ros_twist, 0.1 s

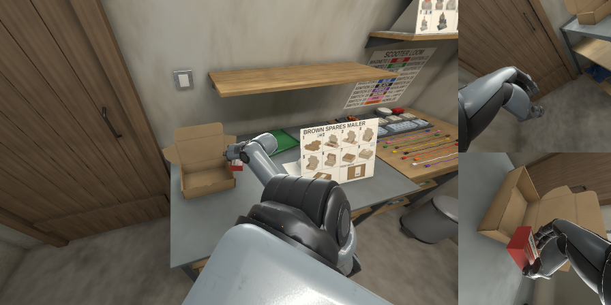R 333 -526 930, 21 -54 -82, 91 40 -3, 49, tips 16 9 124, 26 75 125, 6 74 124, -13 42 57. L 456 292 958, 13 -11 -99, -77 62 -17, 30, tips 17 -23 124, 26 -70 124, 6 -70 125, -13 -40 66. Base. Head -59 42. Camera 93 -71 1433, 39 -63 -67, -85 -52 0

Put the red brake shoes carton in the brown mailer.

right_twist: {linear: {x: 0.178, y: 0.175, z: -0.042}, angular: {x: -0.18, y: -0.17, z: 1.03}}
right_gripper: {position: 0.034}
right_thumb: {thumb_x: 0.000, thumb_y: 0.000, thumb_z: 0.000}
right_index: {index_x: 0.000, index_y: 0.000, index_z: 0.000}
right_middle: {middle_x: 0.000, middle_y: 0.000, middle_z: 0.000}
right_ring: {ring_x: 0.000, ring_y: 0.000, ring_z: 0.000}
left_twist: {linear: {x: 0.000, y: 0.000, z: 0.000}, angular: {x: 0.00, y: 0.00, z: 0.00}}
left_gripper: {position: 0.030}
left_thumb: {thumb_x: 0.000, thumb_y: 0.000, thumb_z: 0.000}
left_index: {index_x: 0.000, index_y: 0.000, index_z: 0.000}
left_middle: {middle_x: 0.000, middle_y: 0.000, middle_z: 0.000}
left_ring: {ring_x: 0.000, ring_y: 0.000, ring_z: 0.000}
cmd_vel: {linear: {x: 0.000, y: 0.000}, angular: {z: 0.00}}
head: {pan: 0.00, tilt: 0.00}
